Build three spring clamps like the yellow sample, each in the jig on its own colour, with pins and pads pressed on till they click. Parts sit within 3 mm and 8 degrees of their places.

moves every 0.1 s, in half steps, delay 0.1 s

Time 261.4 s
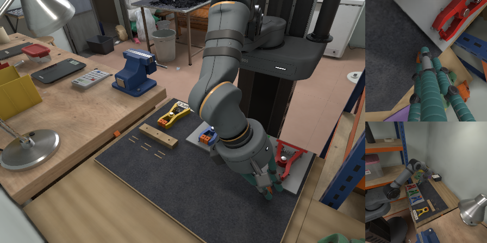C540 R547621323554584494553472580022e527520371

R493502496488502433500
R496510499492502452500
R500514500495502469500
R503512500
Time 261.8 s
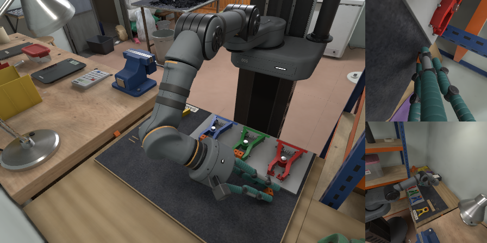C540 R546622323584553489537458583022e508544370

hold
hold
hold
R499500499500500500510
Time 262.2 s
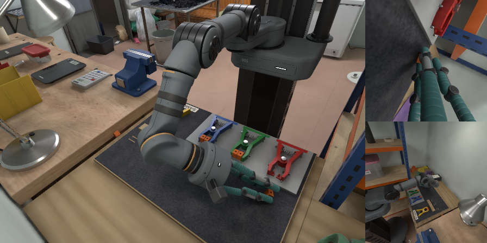C540 R547623323586550488537457583022e507549370

R500500500500500500508
hold
R500500500
hold
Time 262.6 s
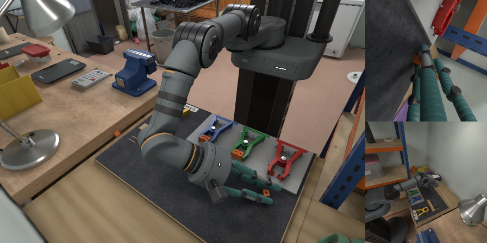C540 R547623323586550488537457583030e507549370

hold
hold
R500488500
R500476500499498501500
R500474500491492513500
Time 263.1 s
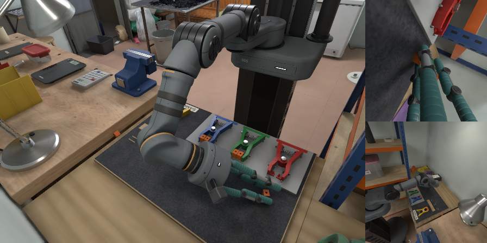C540 R546622322586550488537457583030e507548370

R499478501483486528503
R499480501475476542500
R496482502470468551500e551408518
R494486500471458560500e565414518
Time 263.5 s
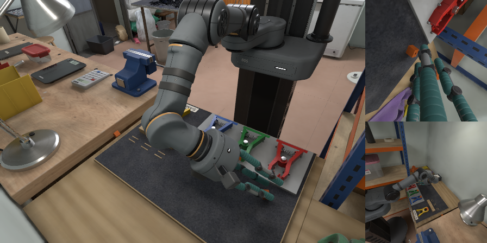C540 R546617323575565490534474590033e512534371

R490490502474452565500
R493498502480446565500
R494506500484442563500
R494512500491444559500
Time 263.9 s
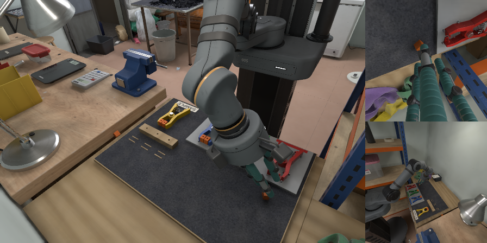C540 R544615323541591495505504600033e527517375

R494518500496450553500
R496522499501464538500
R499524499503476527500
R499518499504488514500
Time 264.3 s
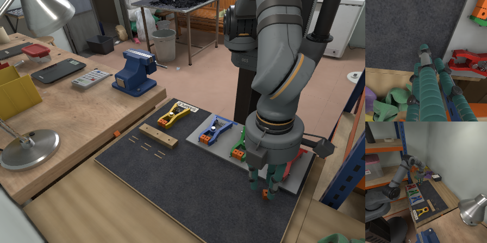C540 R544618323506600498468504595033e542512373

R500506500502496504500
hold
hold
hold
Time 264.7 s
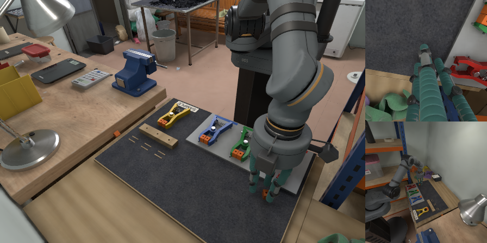C540 R543620323500600500462500593033e545513371

hold
R501510501
R501518501
R501518501
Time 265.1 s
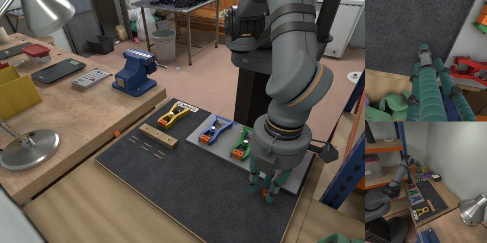C540 R543621323500600500462500593033e545514371

R500512500
R500506500
R500504500
hold
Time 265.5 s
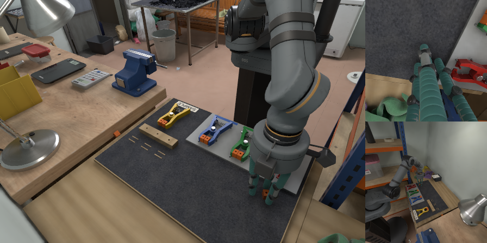C540 R544624323500600500462500593033e545515370

hold
R500500500500502500476
hold
hold
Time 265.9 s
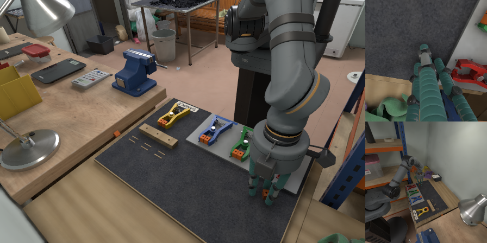C540 R544624323500600500463500593032e545515370

hold
hold
hold
hold
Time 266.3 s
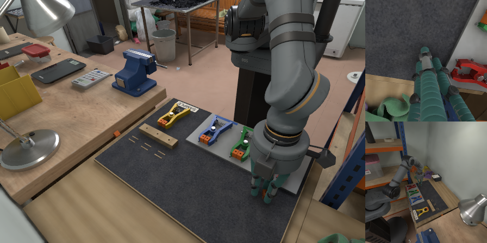C540 R544624323500600500463500593022e545515370

hold
hold
hold
R500488500
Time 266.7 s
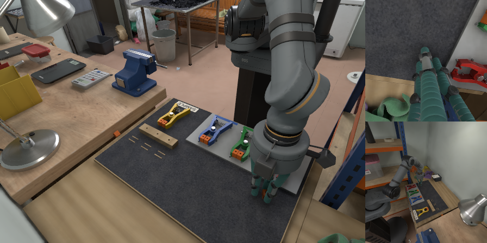C540 R544624323500600500463500593021e545515370

R500474503
R505468510500512500500
R512468519500526500500
R520472534500536500500
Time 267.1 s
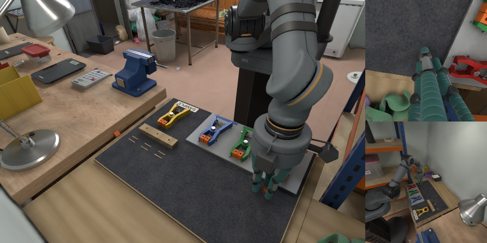C540 R544620324500600500466500594021e545512372

R530476548503544500500
R533484553503546500500
R531494552503544500500
R522506538501532499500
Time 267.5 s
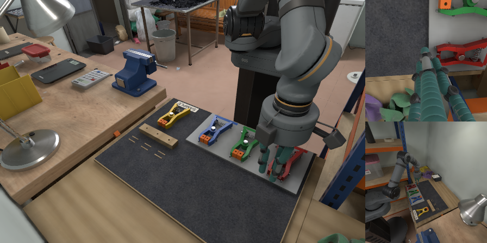C540 R550615333500600500497500600021e548505380

R513514522500522500500
R505512510
hold
hold
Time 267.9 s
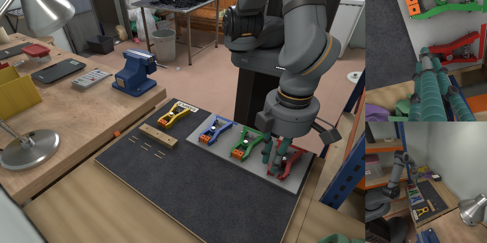C540 R553617339500600500515500599021e550503382

hold
R500502497
R501506496
R501508499
R500508500
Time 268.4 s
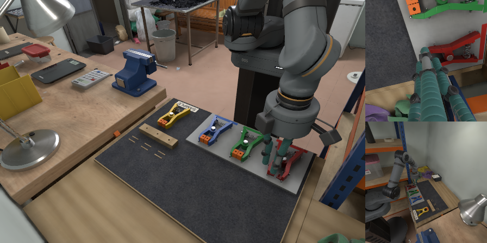C540 R553617338500600500514500599021e550504381

R500508500
R500508500
R500508500
R500508500
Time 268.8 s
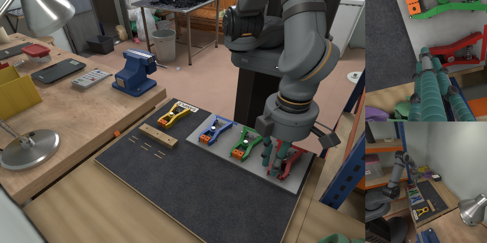C540 R553619338500600500514500599021e550505380

R500508500
R500510500
hold
hold
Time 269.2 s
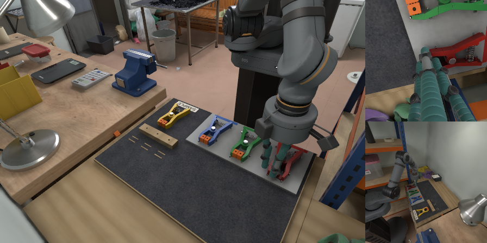C540 R553621338500600500514500599021e550505380

R500500500
hold
hold
R500506500
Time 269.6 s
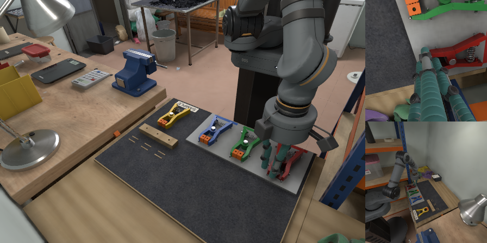C540 R553621338500600500514500599021e550506379

R500510500
R500516500
R500520500
R500526500
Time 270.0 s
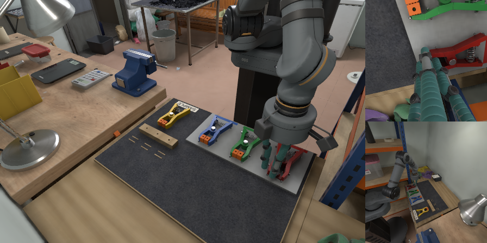C540 R553621338500600499514501599021e550506379

R500530500
hold
hold
R500516500
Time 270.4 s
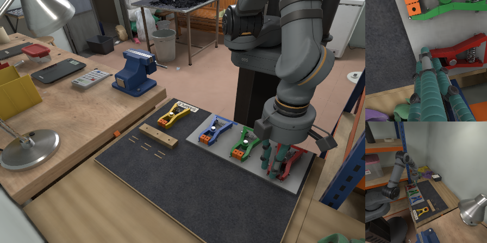C540 R553622338501600498514501599021e550506379

R499504501504502501510
R499502501503502500508
hold
hold
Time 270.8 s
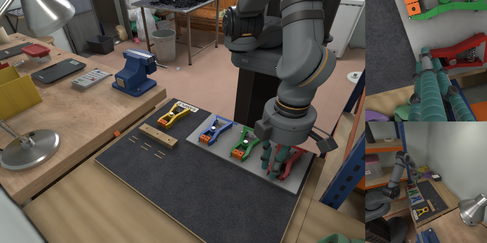C540 R553622338501600500515500599021e550506379

hold
R501500499
hold
hold
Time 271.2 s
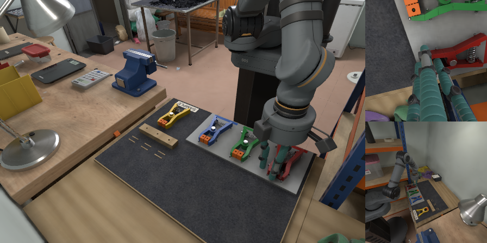C540 R553622338501600500515500599029e550506379

hold
R500488500
R500474500
R500464500
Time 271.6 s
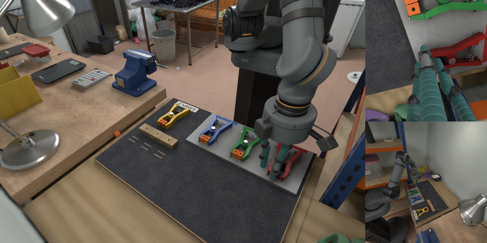C540 R553620338501600500515500599029e550505380

R496462502500502500500
R470474513500514500500
R436488526500528500500
R404496538500534500500
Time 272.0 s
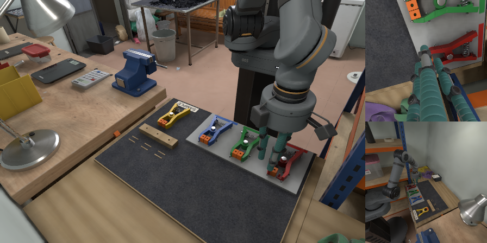C540 R549613340500600499522500597029e548501384

R388500547501534499500
R382500551501532499500
R380500551500530500500e427502542
R380502551500528500500
